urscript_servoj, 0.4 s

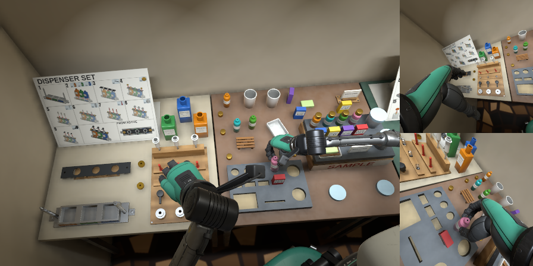R joints 65 52 -68 119 49 -78 65, 470 -118 99, -15 10 -98, 99 2 -15, 22, tips 15 29 124, 24 66 126, 6 65 125, -10 43 56, -22 42 51. L joints 100 59 -48 117 81 -109 50, 427 223 426, 0 1 -100, -100 0 0, 96, tips 15 12 123, 21 -106 124, 4 -106 125, -13 -107 122, -28 -104 102. Torso joints 268. Base. Camera 216 294 1056, 45 -23 -87, -53 -84 -6
servoj([1.1328, 0.8992, -1.1895, 2.0691, 0.8621, -1.3556, 1.1300]) # right
rq_move(197) # right
set_thumb([0.015, 0.029, 0.124]) # right
set_index([0.024, 0.066, 0.126]) # right
set_middle([0.006, 0.065, 0.125]) # right
set_ring([-0.010, 0.043, 0.056]) # right
set_little([-0.022, 0.042, 0.051]) # right
servoj([1.7488, 1.0216, -0.8365, 2.0387, 1.4074, -1.9059, 0.8788]) # left
rq_move(0) # left
set_thumb([0.015, 0.012, 0.123]) # left
set_index([0.021, -0.106, 0.124]) # left
set_middle([0.004, -0.106, 0.125]) # left
set_ring([-0.013, -0.107, 0.122]) # left
set_little([-0.028, -0.104, 0.102]) # left
set_torso([0.268])
set_base([0.000, 0.000, 0.0000])

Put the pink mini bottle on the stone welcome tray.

servoj([1.1225, 0.9219, -1.1832, 2.0794, 0.8622, -1.3329, 1.1269]) # right
rq_move(239) # right
set_thumb([0.016, 0.036, 0.122]) # right
set_index([0.023, 0.060, 0.124]) # right
set_middle([0.006, 0.062, 0.124]) # right
